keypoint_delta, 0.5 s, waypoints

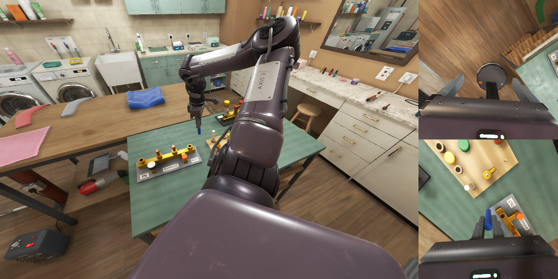R -53 440 569, 0 100 0, -14 0 -99, 15. L -426 281 -40, 0 100 0, 34 0 94, 110. Base. Head -70 44. Camera 615, 0 69 72, 100 0 0

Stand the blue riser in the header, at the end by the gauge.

R326495413497499483501499513 L500500500500500500500500500 B500500500
